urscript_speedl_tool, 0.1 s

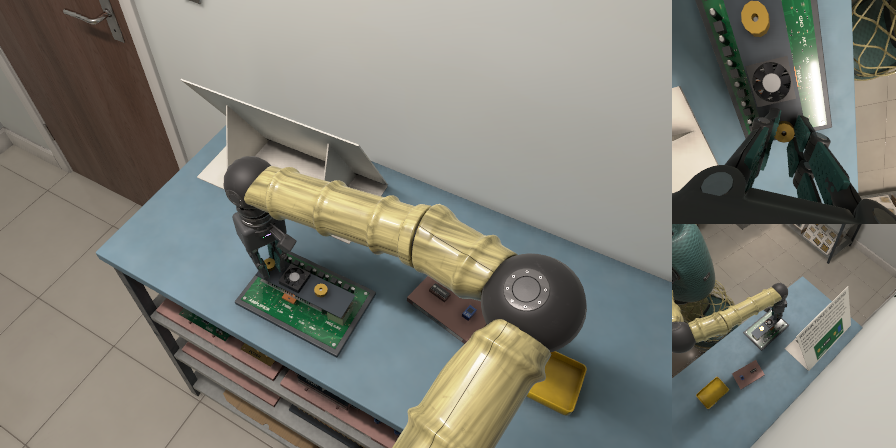R -158 912 613, 0 100 0, -86 0 -51, 21. Base. Camera 997, -2 79 61, 100 3 0

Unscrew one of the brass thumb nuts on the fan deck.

speedl(in_tool([0.000, 0.000, 0.000, 0.00, 0.01, 0.96]), a=5)
rq_move(188)
set_base([0.000, 0.000, 0.00])
